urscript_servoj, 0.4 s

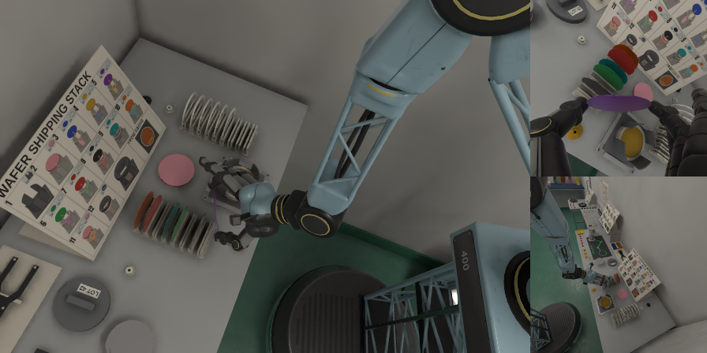R joints 31 50 13 138 1 -49 36, 617 -166 164, 66 -15 -74, 29 -85 44, 96, tips 0 -61 176, 30 114 165, 0 59 178, -30 92 177. Torso joints 747. Camera 640 159 1008, -13 -45 -88, -98 -9 19
servoj([0.5357, 0.8771, 0.2218, 2.4018, 0.0226, -0.8566, 0.6220])
rq_move(93)
set_thumb([0.000, -0.061, 0.176])
set_index([0.030, 0.114, 0.165])
set_middle([0.000, 0.059, 0.178])
set_ring([-0.030, 0.092, 0.177])
set_torso([0.747])

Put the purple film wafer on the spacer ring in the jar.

servoj([0.3776, 0.8335, -0.0984, 2.3790, -0.2921, -0.7729, 0.0424])
rq_move(118)
set_thumb([0.000, -0.059, 0.176])
set_middle([0.000, 0.057, 0.178])
